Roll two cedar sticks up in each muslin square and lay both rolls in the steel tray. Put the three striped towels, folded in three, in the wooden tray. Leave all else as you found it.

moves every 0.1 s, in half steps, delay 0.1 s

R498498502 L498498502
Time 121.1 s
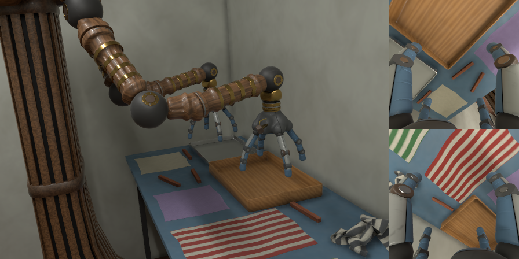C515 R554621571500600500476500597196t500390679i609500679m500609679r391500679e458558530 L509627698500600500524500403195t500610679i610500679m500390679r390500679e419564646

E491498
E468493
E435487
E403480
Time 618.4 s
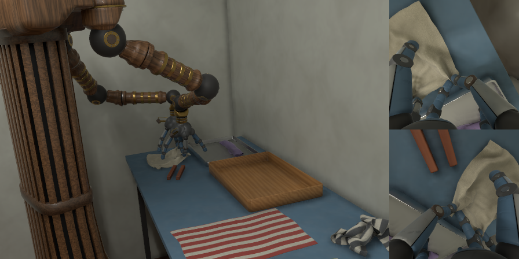C515 R469668758497599510471490595000t500496679i615500677m500514677r379500676e503566656 L460668794501600501459500591000t500503678i616500677m500485678r384500677e356585784

R472460490e509482505 L470458489501498493500
R470456489 L469456491501498493500
R470456489499498502500 L470458489501496493500
R469458491 L469460488501496493500
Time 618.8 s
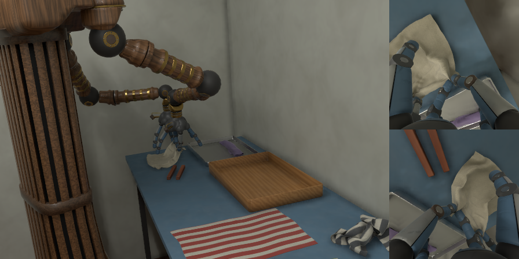C515 R462658756497599510470489595000t500496679i615500677m500514677r379500676e506562656 L453658792509600502457502590000t500503678i616500677m500485678r384500677e344587784

R469458491500498500500 L468460489502498494500
R468460489500498497500 L468458489502498494500
R469460488500498497500 L466458488501496493500
R466460488500498497500e503482512 L466460488501496493500
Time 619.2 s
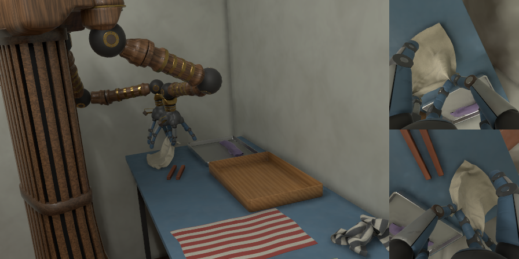C515 R456650754498599510469490594000t500496679i615500677m500514677r379500676e507560657 L447650790514599504455503589000t500503678i616500677m500485678r384500677e333588782

R466460488501500496500e502482514 L466460488501498493500
R466460488e500486513 L466460488501498493500
R465460490501498498500e499486514 L466460488501496493500
R466460488500498497500e499484517 L466462488501496493500
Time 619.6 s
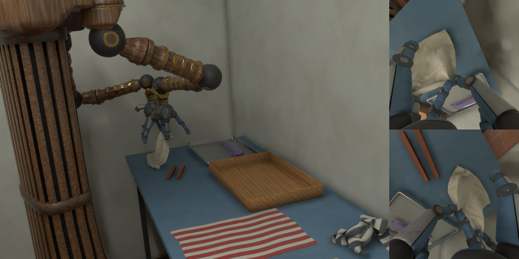C515 R448641752501599511468489594000t500496679i615500677m500514677r379500676e507556660 L439641788520598505453505588000t500503678i616500677m500485678r384500677e322589779

R466460488500500497500 L466462488502498491500
R466460488501498496500 L465460490502498491500
R466462488 L465460490501496493500
R464462487500500497500 L464462487501496493500
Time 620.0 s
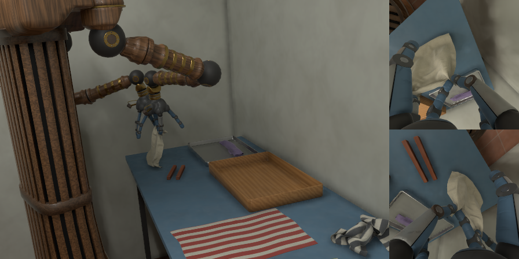C515 R440633750503599512467490594000t500496679i615500677m500514677r379500676e507553663 L432632786527596507451507587000t500503678i616500677m500485678r384500677e312589775

R464462487501500496500 L464462487500498490500
R465462490501498496500 L464462487500498490500
R463462488501498496500e492480527 L464462487501498493500
R464462487501498496500e490478528 L464462487501498493500
